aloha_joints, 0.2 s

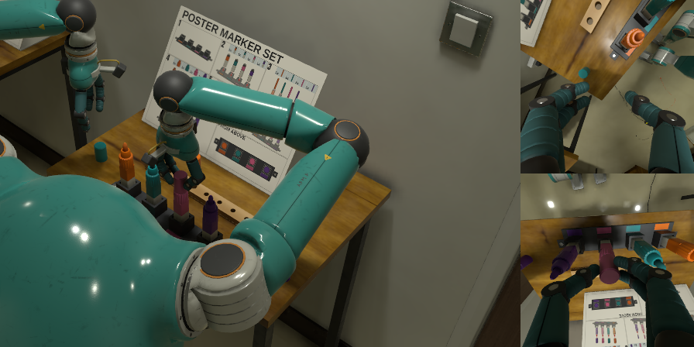R joints 121 37 -67 117 92 -96 27, 381 35 152, 12 4 -99, 17 98 6, 20, tips 0 -18 145, 12 17 146, -12 21 146. L joints 104 93 -56 123 -72 97 -98, 417 282 185, 0 0 -100, -91 -40 0, 50, tips 0 34 145, 12 -33 147, -12 -33 147. Torso joints 359. Base. Camera -436 -502 1069, 67 30 -67, 47 -88 7
[1.821, 1.631, -0.972, 2.153, -1.259, 1.686, -1.715, 0.40, 0.000, 0.034, 0.145, 0.012, -0.033, 0.147, -0.012, -0.033, 0.147, 2.109, 0.648, -1.162, 2.042, 1.614, -1.672, 0.464, 0.16, 0.000, -0.018, 0.145, 0.012, 0.017, 0.146, -0.012, 0.021, 0.146, 0.359, 0.000, 0.000, 0.000]

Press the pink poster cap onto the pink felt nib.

[1.733, 1.606, -1.026, 2.106, -1.368, 1.596, -1.400, 0.39, 0.000, 0.034, 0.145, 0.012, -0.033, 0.146, -0.012, -0.032, 0.146, 2.112, 0.649, -1.159, 2.041, 1.618, -1.673, 0.464, 0.20, 0.000, -0.021, 0.145, 0.012, 0.020, 0.146, -0.012, 0.024, 0.146, 0.359, 0.000, 0.000, 0.000]
